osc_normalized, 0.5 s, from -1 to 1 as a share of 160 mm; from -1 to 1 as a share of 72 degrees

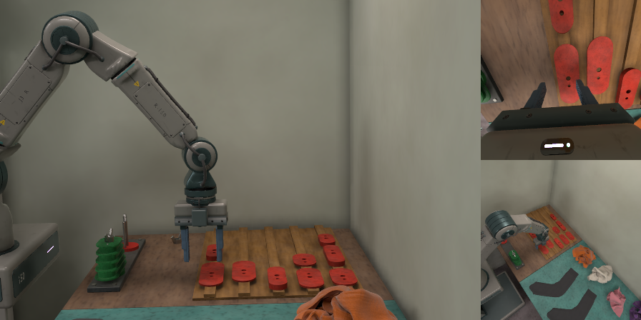R 549 -6 59, -1 1 -100, 100 -4 -1, 60. Base. Camera 648 -1321 478, -1 99 -16, 100 0 -3

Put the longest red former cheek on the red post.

[0.075, -0.015, -0.041, -0.001, 0.003, 0.009, -0.10, 0.000, 0.000, 0.000]
